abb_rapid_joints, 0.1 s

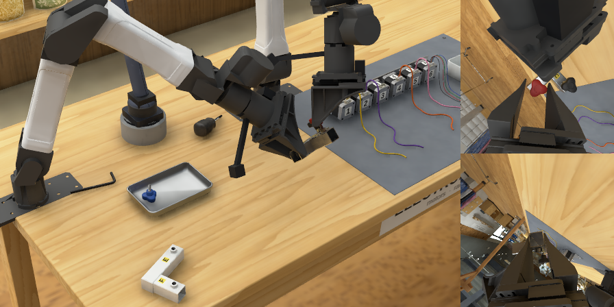R joints 60 19 108 -1 91 -59, 352 134 96, 41 70 -58, -69 -18 -70, 25. L joints 10 -10 111 54 80 56, 346 182 155, 38 -25 -89, -59 67 -44, 40. Camera 1216 -700 986, -63 49 -60, 60 80 2
T_ROB_R: MoveAbsJ [60.3,18.7,108.0,-1.0,90.6,-59.1], vmax, fine, tool0;
T_ROB_R: g_MoveTo 24.6;
T_ROB_L: MoveAbsJ [10.2,-10.3,110.9,54.1,80.0,55.6], vmax, fine, tool0;
T_ROB_L: g_MoveTo 40.2;

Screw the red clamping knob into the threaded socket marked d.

T_ROB_R: g_MoveTo 14.6;
T_ROB_L: MoveAbsJ [5.7,-21.8,126.8,39.3,72.8,75.9], vmax, fine, tool0;
